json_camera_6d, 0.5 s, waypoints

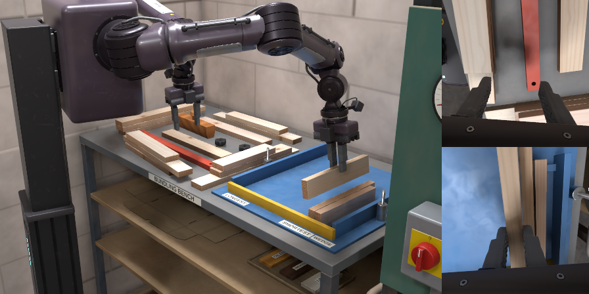R 304 50 1437, 12 96 24, 65 11 -76, 18. L -105 -72 1709, 5 92 38, 88 -22 43, 59. Base. Camera 685, -1 -93 -36
{"right": {"position": [0.304, 0.050, 1.437], "rotation": [0.754, -0.241, 0.611, 0.646, 0.107, -0.756], "gripper": 0.018}, "left": {"position": [-0.105, -0.072, 1.709], "rotation": [-0.480, -0.308, 0.821, 0.876, -0.225, 0.427], "gripper": 0.059}, "base": [0.000, 0.000, 0.000]}

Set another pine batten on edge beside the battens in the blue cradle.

{"right": {"position": [0.304, 0.051, 1.435], "rotation": [0.754, -0.240, 0.611, 0.646, 0.101, -0.757], "gripper": 0.013}, "left": {"position": [-0.115, -0.070, 1.710], "rotation": [-0.554, -0.294, 0.779, 0.832, -0.206, 0.515], "gripper": 0.059}, "base": [0.000, 0.000, 0.000]}
